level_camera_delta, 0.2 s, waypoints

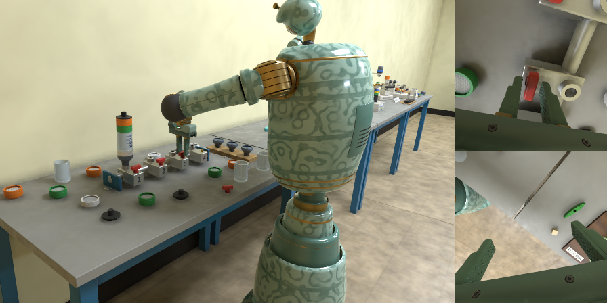R 325 221 1717, 0 100 0, -27 0 96, 110. L -162 454 1399, 0 100 0, -80 0 61, 26. Base. Camera 542, 2 30 95, 100 -5 0

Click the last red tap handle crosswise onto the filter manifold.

R482493480500476500485 L500472492500500500503 B500500500
